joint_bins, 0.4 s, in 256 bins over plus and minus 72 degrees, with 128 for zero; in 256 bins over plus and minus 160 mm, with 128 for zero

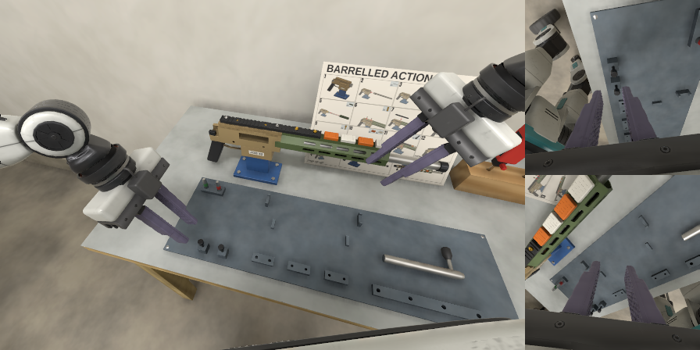R joints 75 78 -61 123 102 -83 -67, 396 -264 1024, 16 34 -93, -90 -33 -28, 38. L joints 87 55 -94 119 102 -69 -50, 359 128 928, -13 -37 -92, 94 -34 1, 30. Torso joints 380. Base. Head -6 51. Camera 146 -8 1344, 63 -6 -78, -10 -99 0

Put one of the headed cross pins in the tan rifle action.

128 128 128 128 128 128 128 76 123 123 124 123 126 135 126 60 129 128 128 128 128 128
